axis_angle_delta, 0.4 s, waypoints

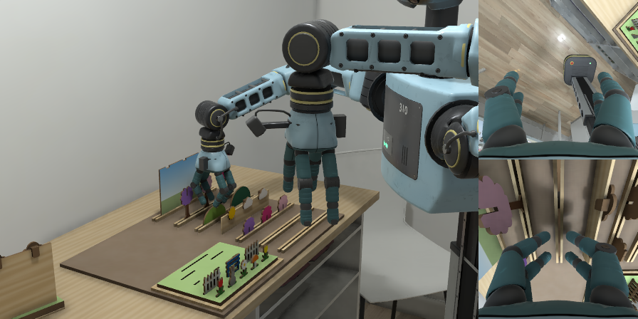R 448 -409 72, 0 0 -100, -79 62 0, 22, tips 18 -19 131, 19 19 131, -19 19 131, -19 -19 131. L 363 305 335, 0 0 -100, 0 -100 0, 112, tips 19 66 131, 19 -66 131, -19 -66 131, -19 66 131. Base. Camera 569 1188 676, -11 -95 -30, -99 12 -1

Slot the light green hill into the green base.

right position: 0.0 0.1 0.0; rotation: 0.26 -0.33 0.91 0.4; gripper: 2.1; index: 0.0 0.0 0.0; middle: 0.0 0.0 0.0; ring: 0.0 0.0 0.0
left position: 0.0 0.0 -0.1; rotation: -0.37 -0.93 0.03 0.1
base: 0.0 0.0 0.0
